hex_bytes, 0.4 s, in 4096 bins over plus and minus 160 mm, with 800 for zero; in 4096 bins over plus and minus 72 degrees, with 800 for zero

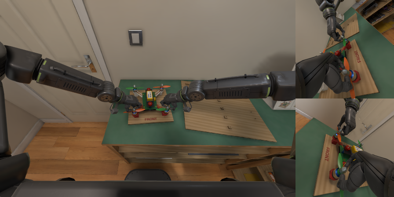R 114 473 325, 0 100 0, -88 0 48, 12, tips 15 22 90, 15 57 92, 6 36 62, -8 34 53, -18 33 48. L -79 474 312, 0 100 0, -92 0 -38, 12, tips 14 -22 90, 14 -57 91, 6 -37 62, -8 -34 54, -18 -32 49. Base. Head 0 50. Camera 565, 0 77 64, 100 0 0

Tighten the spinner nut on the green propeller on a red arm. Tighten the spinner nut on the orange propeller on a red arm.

7FE8117FB7FF800511DB08008008008008008008008008008017FF8277FF7FE80F80180E80C7FE8004A5D8C80080080080080080080080080080080181B800800800800800800800800
